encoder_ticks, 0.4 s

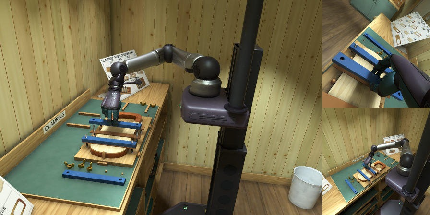R joints 56 90 84 111 -68 55 -43, 444 107 127, 0 -1 -100, 1 100 -1, 21, tips 15 29 124, 24 64 126, 6 65 126, -10 43 56, -22 42 51. Torso joints 836. Base. Camera 125 1067 647, 11 -91 -41, -99 -14 5
2685,3075,3002,3308,1271,2675,1555,21,15,29,124,24,64,126,6,65,126,-10,43,56,-22,42,51,836,0,0,2048

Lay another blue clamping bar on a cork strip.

2682,3093,2991,3309,1245,2667,1559,7,16,39,121,23,59,124,6,60,124,-10,43,56,-21,42,51,838,0,0,2048
